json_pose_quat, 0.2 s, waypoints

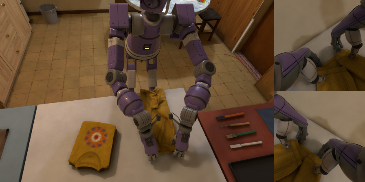R 684 -45 821, -6 13 -99, 98 18 -4, 36, tips 15 21 125, 21 73 125, 4 72 125, -12 73 122. L 682 68 822, -4 -15 -99, -99 14 2, 36, tips 15 -21 124, 21 -72 126, 4 -72 125, -12 -72 121. Base. Camera 954 -205 1695, -61 11 -79, 11 99 5
{"right": {"position": [0.684, -0.045, 0.821], "rotation": [0.067, -0.639, -0.766, -0.032], "gripper": 0.036, "thumb": [0.015, 0.021, 0.125], "index": [0.021, 0.073, 0.125], "middle": [0.004, 0.072, 0.125], "ring": [-0.012, 0.073, 0.122]}, "left": {"position": [0.682, 0.068, 0.822], "rotation": [0.065, 0.655, -0.752, 0.041], "gripper": 0.036, "thumb": [0.015, -0.021, 0.124], "index": [0.021, -0.072, 0.126], "middle": [0.004, -0.072, 0.125], "ring": [-0.012, -0.072, 0.121]}, "base": [0.000, 0.000, 0.000]}

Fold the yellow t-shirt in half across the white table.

{"right": {"position": [0.684, -0.045, 0.820], "gripper": 0.037}, "left": {"position": [0.682, 0.068, 0.820], "index": [0.021, -0.073, 0.126]}}
